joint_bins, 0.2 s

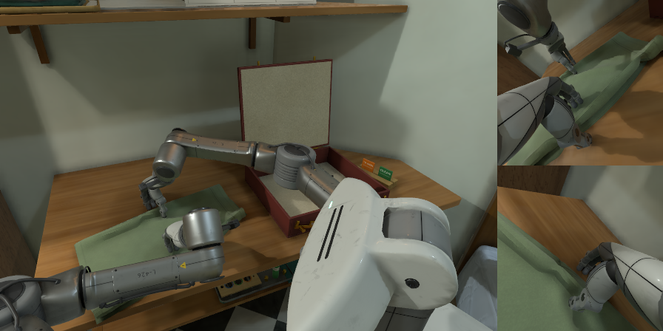R joints 83 36 -66 63 -114 68 -139, 784 -65 19, -6 -1 -100, 99 9 -6, 56, tips 13 15 134, 25 87 136, 6 87 135, -11 88 132. L joints 80 31 -78 126 41 -101 106, 558 -44 19, 9 0 -100, -100 1 -9, 63, tips 12 -11 134, 25 -91 135, 7 -91 135, -11 -91 131. Torso joints 506. Base. Camera 3 216 659, 65 -55 -52, -64 -77 1

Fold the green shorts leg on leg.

127 128 128 128 128 127 128 139 128 128 128 128 128 128 128 128 128 128 128 128 128 128 128 128 128 128 128 156 128 128 128 128 128 128 128 128 128 128 128 128 128 128 128 128
